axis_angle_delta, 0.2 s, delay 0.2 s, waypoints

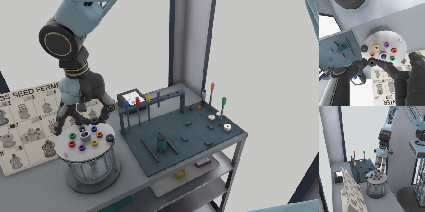R 555 405 271, 17 -4 -98, -2 100 -4, 23, tips 0 -23 176, 30 107 170, 0 23 178, -30 107 170. Camera 2 285 690, 81 -12 -58, -16 -99 -1

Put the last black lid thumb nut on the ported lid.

position: -4.0 8.7 -0.4; rotation: 0.03 -0.01 1.00 7.8; gripper: 0.8; thumb: 0.0 0.4 -0.1; index: 0.0 -0.1 0.0; middle: 0.0 -0.6 -0.2; ring: 0.0 0.0 0.0
